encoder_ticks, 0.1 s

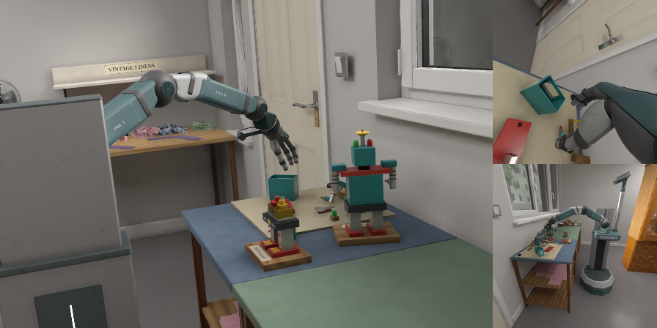R joints 63 56 57 26 -31, 402 -691 144, -21 -27 -94, 78 -63 0, 68, tips 15 6 125, 24 88 126, 6 88 125. Torso joints 561. Base. Camera -1287 -83 557, 94 -26 -22, -28 -96 -8
2769,2681,2693,2344,1691,68,15,6,125,24,88,126,6,88,125,561,0,0,2048

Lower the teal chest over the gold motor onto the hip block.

2770,2680,2695,2343,1691,68,15,5,125,24,88,126,6,88,125,561,44,0,2048
